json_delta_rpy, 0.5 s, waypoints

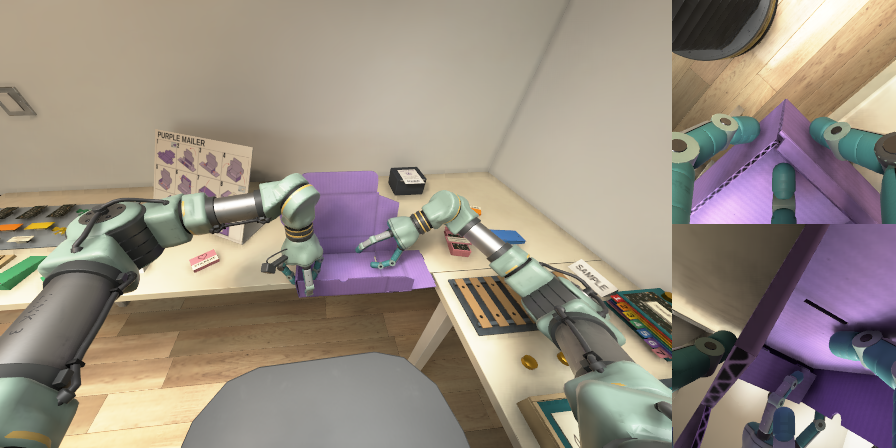R 530 -151 46, 4 81 -58, -100 5 1, 73, tips 0 -45 147, 38 22 147, -38 22 146. L 452 24 38, -10 1 -99, 30 95 -2, 38, tips 0 29 147, 25 -13 146, -20 -12 146. Base. Head -7 40. Camera 106 -12 515, 76 -9 -65, -12 -99 0

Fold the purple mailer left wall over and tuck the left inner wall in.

{"right": {"position": {"x": 0.9, "y": 2.4, "z": -14.9}, "rotation": {"roll": -0.4, "pitch": -1.2, "yaw": 0.5}, "grip": 0.66, "thumb": {"thumb_x": 0.0, "thumb_y": 7.5, "thumb_z": -1.0}, "index": {"index_x": 40.8, "index_y": -2.9, "index_z": -6.0}, "middle": {"middle_x": -0.7, "middle_y": 0.6, "middle_z": 0.0}}, "left": {"position": {"x": -4.5, "y": 8.0, "z": -2.1}, "rotation": {"roll": -3.9, "pitch": -1.5, "yaw": -1.8}, "grip": 0.00, "thumb": {"thumb_x": 0.0, "thumb_y": -22.3, "thumb_z": -9.5}, "index": {"index_x": -27.1, "index_y": 16.7, "index_z": -15.7}, "middle": {"middle_x": 19.2, "middle_y": 12.3, "middle_z": -9.7}}}
